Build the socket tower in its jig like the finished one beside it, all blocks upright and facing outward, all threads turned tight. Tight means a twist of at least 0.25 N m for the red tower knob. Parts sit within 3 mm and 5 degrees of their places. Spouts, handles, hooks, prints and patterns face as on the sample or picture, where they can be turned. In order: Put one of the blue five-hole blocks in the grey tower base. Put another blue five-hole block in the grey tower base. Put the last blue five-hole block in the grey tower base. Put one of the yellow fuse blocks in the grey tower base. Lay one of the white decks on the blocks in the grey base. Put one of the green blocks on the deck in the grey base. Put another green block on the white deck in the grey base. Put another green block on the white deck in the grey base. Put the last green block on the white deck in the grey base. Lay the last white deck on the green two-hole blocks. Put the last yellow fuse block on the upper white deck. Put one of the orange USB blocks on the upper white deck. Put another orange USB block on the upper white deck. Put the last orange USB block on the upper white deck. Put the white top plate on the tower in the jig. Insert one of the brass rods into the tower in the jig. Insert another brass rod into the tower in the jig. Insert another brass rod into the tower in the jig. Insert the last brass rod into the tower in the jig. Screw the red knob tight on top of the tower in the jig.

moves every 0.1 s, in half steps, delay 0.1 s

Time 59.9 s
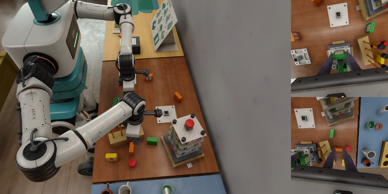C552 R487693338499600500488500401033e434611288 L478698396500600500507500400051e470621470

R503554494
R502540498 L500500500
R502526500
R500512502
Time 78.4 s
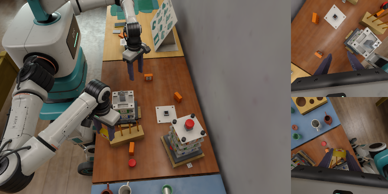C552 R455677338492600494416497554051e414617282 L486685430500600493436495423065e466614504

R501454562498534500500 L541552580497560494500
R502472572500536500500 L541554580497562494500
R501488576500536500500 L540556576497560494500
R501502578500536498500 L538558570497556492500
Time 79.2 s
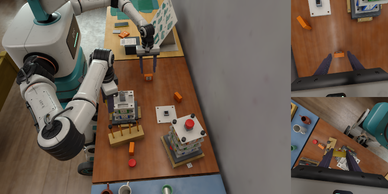C552 R456671370491599496456500590051e448602297 L501709459501599488401500490065e455626525

R501526576500536500500 L503526506
R502528574502536502500 L502512502
R502530568502532502500
R501532558500528502500e541502560
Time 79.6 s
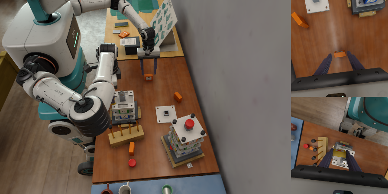C552 R456677386489599498481500598051e463600312 L502714460501599488400500492065e454629525

R500532542500518500500e528502543
R500530522
R501522508
hold
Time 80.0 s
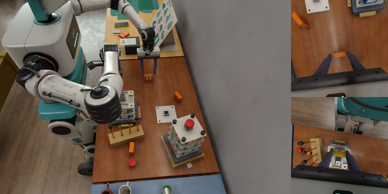C552 R456684394488599499492500600051e470602321 L502714460501599488400500492065e454629525

R500502500500502500500
hold
hold
hold
R500508498 L500516500
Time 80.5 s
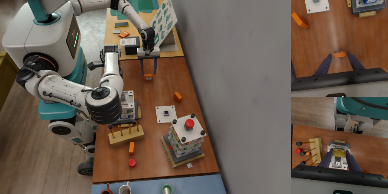C552 R456685394488599499493500600051e470603322 L502714460501599488400500492065e454629525

R502514498 L498532502502500500500
R502514498 L498536502
R500512500 L500530500
R500514500 L500522500
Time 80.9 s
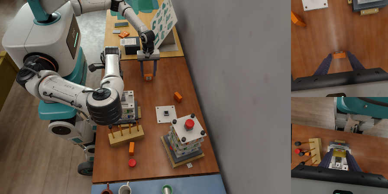C552 R457688394488599499493500600051e470604322 L502720460501599489400500492065e455632523

R500516500 L500514500500500500481
R500510500 L500508500
hold
hold
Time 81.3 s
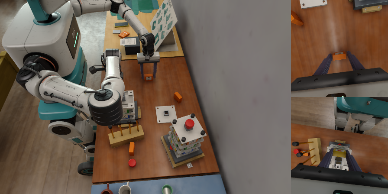C552 R457690394488599499493500600051e471605322 L501723460501599489400500492064e455633523

hold
hold
hold
R500504500500502500514
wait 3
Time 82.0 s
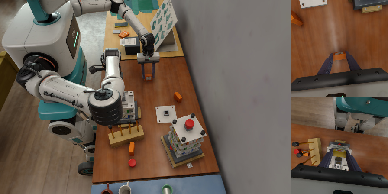C552 R457690394489599499493501600059e471605322 L501723460501599489400500492051e455634523

R500488500 L500488500
R500466500 L500468498e504478502
R505448490502496500500 L501444492
R513438471502490500500 L499424484
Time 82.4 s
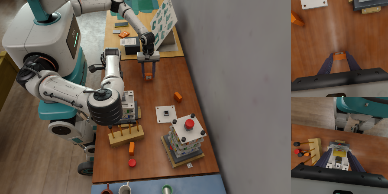C552 R457687394488599499494500600065e470604322 L502720460501599489400500492051e455631523

R521442446502476498468 L499412470
R533456423504456496500 L496410451
R540474407504446496500 L495418435
R541486401504442496500 L497428421
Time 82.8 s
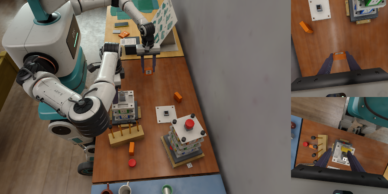C552 R461675383490600500474498597065e460601309 L501702454501599488400500492051e457623522

R541498401504442496500e423522433 L498440411
R543508401503442494500 L496450405
R540524405503440494500 L494460401
R538546413503440494500 L495466397
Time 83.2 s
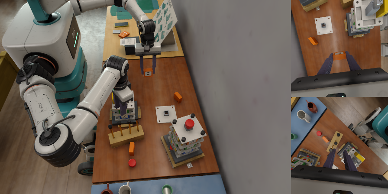C552 R470674361493600500436495577033e443607293 L500688435501599489400500492051e465617509

R532566426501442494500 L491470397
R527582442501442494500 L483470398
R520590458501442494500 L474470399
R512592473501444494500 L464472403498502500500
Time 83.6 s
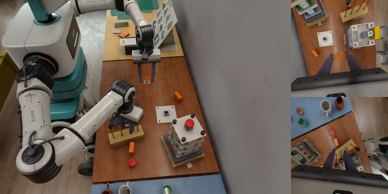C552 R477688345497600500409497542033e432614287 L498681412501599489400500492051e470614489

R507586485500454496500 L447476413
R505576492500468496500 L430480428e496476449
R502560496500482496500e510506505 L419488441e495482459
R500544500500492498500 L414500454
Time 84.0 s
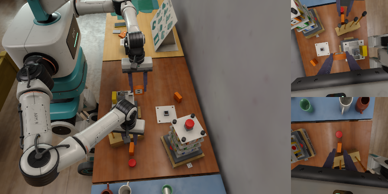C552 R479707340499600500400499509033e432618287 L486675393501599489400500492051e470610474

R502526500 L423518465
R500512500 L444536477
L467544487
R500500502 L484540495
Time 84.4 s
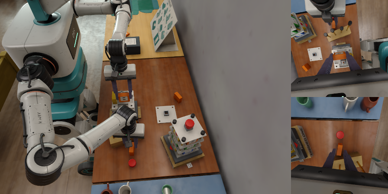C552 R480713340500600500400500505033e433619287 L470679385501599489400500492051e469610468

L496528500
hold
L500502500
hold
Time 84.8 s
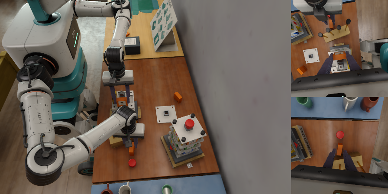C552 R480713340500600500400500505033e433619287 L468685384501599488400500492051e470613467

hold
hold
R500516498 L500508500
R500532496 L502514500
R500536496 L502514500
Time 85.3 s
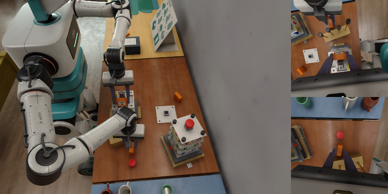C552 R480716340500600500400500505033e434619287 L468686384501599488400500493051e470614467

R500532498 L500512502
R498524500 L500514500
R500514500500502500482 L500516500
R500506500 L500510500
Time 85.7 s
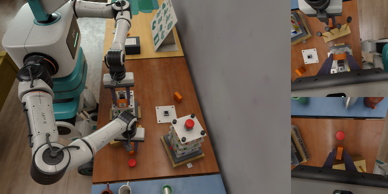C552 R479722340500600500400500505033e436621288 L468689384501599488400500493051e470615467

R500502500
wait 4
L500504500500500500514
hold
hold
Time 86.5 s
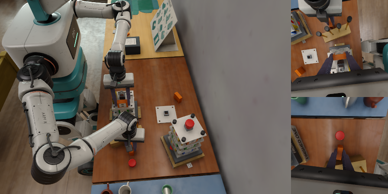C552 R479722340500600500400500506020e436621289 L468690384501599488400500492051e470616467

hold
hold
hold
R500490500 L500488500
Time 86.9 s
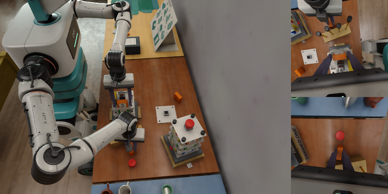C552 R479722340500600500400500506020e436621289 L468690384501599488400500493065e470616467

R500470500 L500466500
R500446502500504500500 L503446508500502500500
R500428502500514500500 L508430523500504498500
R500416502500524502500 L516434548502510498500
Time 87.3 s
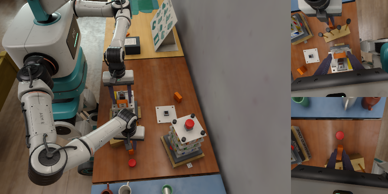C552 R480716340500600500400500507020e434620287 L469684385501599488400500493065e470613468

R497412506500532502500 L526454576504520498500
R497410508500536500500 L532478595504526498476
R497410510500538500500 L535496601504528498500
R495410514500538502500e502480502 L535510601506528499500
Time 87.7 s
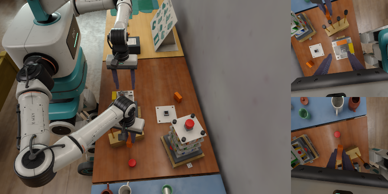C552 R479697341500600500404500530020e429617286 L474673400501599490400502506065e470607482

R492412519500536502500e510476505 L535518601506526499500
R489416529498536500500e517474508 L535522601506526499500
R484424541498536500500 L536526599506528499500
R479440554500536502500 L534530599506528501500
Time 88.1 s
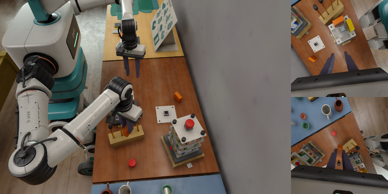C552 R477677345500600500417500555020e430612286 L482676422501600493404503527041e467610501

R476462570502538502500 L534532597506526501500
R475480584502538500500 L534536595504526498500
R478488588500538500500 L534542593504528498500
R482492591500538500500e572462554 L533550589506528499500
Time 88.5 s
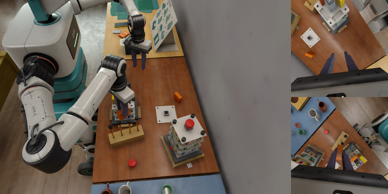C552 R472667360500600500436500576020e441606292 L489683444500600496411502546041e461614516

R486494591502538500500e567460562 L529556579506526499500
R488496589502538500500e564464568 L523558564504522500500
R490496590502538500500e562470576 L516558546502516500500
R492500592502536500500e557472581 L510552527502510498500
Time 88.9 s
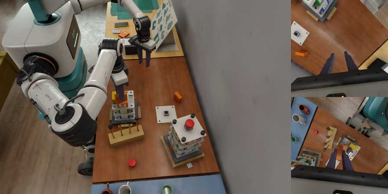C552 R469666382500600499463501593020e460596311 L496697462500600499423500564041e455621526

R492506592502536500500 L505542514
R493520582502534500500 L502528504
R494542568502526500500 L500512500500500500500
R496558544502514500500
